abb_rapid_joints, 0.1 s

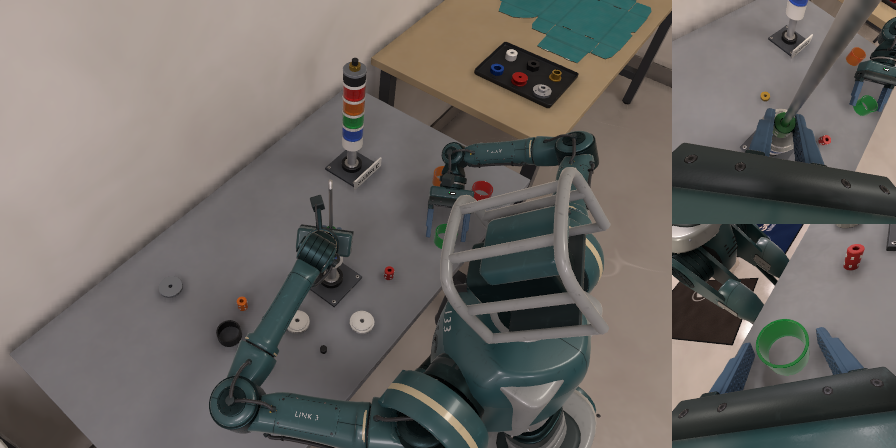R joints 82 75 -109 91 -40 85 -120, 321 -322 24, -41 71 -58, 86 50 0, 78. L joints 81 32 -72 113 -110 60 23, 469 -40 200, 38 -64 -67, -86 -51 0, 23. Torso joints 264. Base. Camera -38 552 1239, 39 -47 -79, -77 -64 0
T_ROB_R: MoveAbsJ [82.0,75.4,-109.2,90.6,-39.8,85.3,-119.7], vmax, fine, tool0;
T_ROB_R: g_MoveTo 78.0;
T_ROB_L: MoveAbsJ [80.8,31.8,-72.1,113.3,-109.7,59.8,22.8], vmax, fine, tool0;
T_ROB_L: g_MoveTo 23.1;
Set_torso [264.4];
Set_base [0.0,0.0,0.0];

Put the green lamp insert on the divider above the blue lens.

T_ROB_R: g_MoveTo 50.0;
T_ROB_L: g_MoveTo 35.1;
Set_base [0.0,-0.1,0.0];
